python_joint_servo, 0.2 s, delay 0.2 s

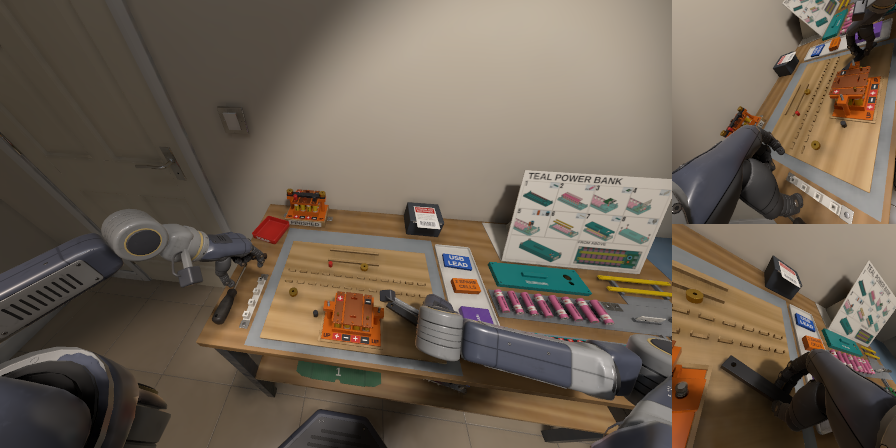R joints 51 65 -115 124 21 -98 109, 381 -180 879, 0 0 -100, 87 -50 0, 14, tips 15 32 124, 24 61 125, 7 61 125, -10 40 62, -21 40 56. L joints 91 88 -90 120 95 -54 -11, 393 265 1006, 0 0 -100, -79 61 0, 40, tips 15 -9 124, 15 -85 125, 6 -44 74, -10 -40 66, -21 -39 59. Torso joints 597. Base. Camera 115 11 1463, 72 9 -69, 13 -99 0
right.servo_j([0.885, 1.137, -2.003, 2.168, 0.368, -1.718, 1.902])
right.gripper.move(0.014)
right.move_thumb(0.015, 0.032, 0.124)
right.move_index(0.024, 0.061, 0.125)
right.move_middle(0.007, 0.061, 0.125)
right.move_ring(-0.010, 0.040, 0.062)
right.move_little(-0.021, 0.040, 0.056)
left.servo_j([1.581, 1.537, -1.571, 2.088, 1.654, -0.947, -0.187])
left.gripper.move(0.040)
left.move_thumb(0.015, -0.009, 0.124)
left.move_index(0.015, -0.085, 0.125)
left.move_middle(0.006, -0.044, 0.074)
left.move_ring(-0.010, -0.040, 0.066)
left.move_little(-0.021, -0.039, 0.059)
torso.move(0.597)
base.move(0.000, 0.000, 0.000)

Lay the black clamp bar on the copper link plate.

right.servo_j([0.702, 1.226, -1.718, 2.187, 0.575, -1.823, 1.768])
right.gripper.move(0.000)
right.move_thumb(0.019, 0.062, 0.111)
right.move_index(0.022, 0.046, 0.119)
right.move_middle(0.005, 0.046, 0.118)
right.move_ring(-0.010, 0.041, 0.057)
right.move_little(-0.021, 0.041, 0.053)
left.servo_j([1.581, 1.546, -1.580, 2.087, 1.658, -0.935, -0.189])
left.move_little(-0.021, -0.039, 0.058)
